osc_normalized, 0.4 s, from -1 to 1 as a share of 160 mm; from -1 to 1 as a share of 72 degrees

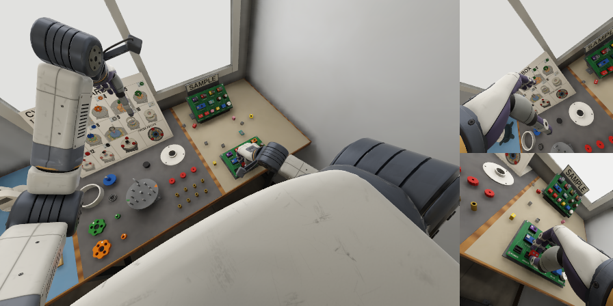R 357 -265 51, 0 -1 -100, 100 0 0, 9, tips 15 36 124, 23 60 125, 6 59 125, -10 42 56, -22 41 51. L 609 17 335, 0 0 -100, -100 0 0, 96, tips 15 12 123, 21 -106 124, 4 -106 125, -13 -107 122, -28 -104 102. Base. Camera 107 -36 689, 44 -27 -86, -53 -85 0

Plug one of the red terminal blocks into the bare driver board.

[0.001, 0.015, -0.025, 0.002, -0.001, 0.012, 1.00, 0.000, 0.000, 0.000, 0.000, 0.000, 0.000, 0.000, 0.000, 0.000, 0.000, 0.000, 0.000, 0.000, 0.000, 0.000, 0.000, 0.000, 0.000, 0.000, 0.000, 0.000, -1.00, 0.000, 0.000, 0.000, 0.000, 0.000, 0.000, 0.000, 0.000, 0.000, 0.000, 0.000, 0.000, 0.000, 0.000, 0.000, 0.000, 0.000, 0.000]
